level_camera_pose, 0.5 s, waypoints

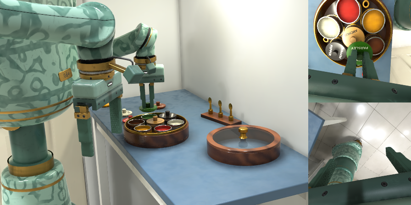R -114 326 859, 0 100 0, -36 0 -93, 110. L -43 446 1457, 0 100 1, -100 0 2, 13. Base. Camera 550, -2 29 96, 100 5 0
R471581465500600500464500407110 L489612614500600501400500502013 B500500500

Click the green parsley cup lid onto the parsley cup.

L489615621500600501400500502000
